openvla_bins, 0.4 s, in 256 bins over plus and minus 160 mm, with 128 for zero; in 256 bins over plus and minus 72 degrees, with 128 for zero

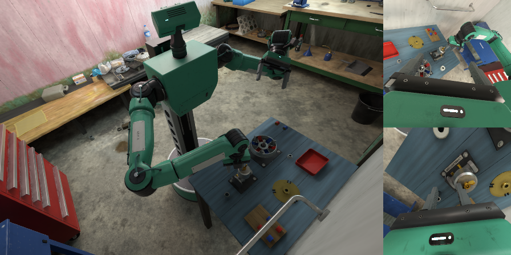R 196 189 837, 13 67 73, 99 -16 -3, 44. L 345 -199 793, -26 95 -14, -96 -28 -9, 110. Base. Camera 885, -14 -68 -72

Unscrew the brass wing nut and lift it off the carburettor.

144 134 119 130 137 138 102 128 128 128 128 128 128 255 128 128 128
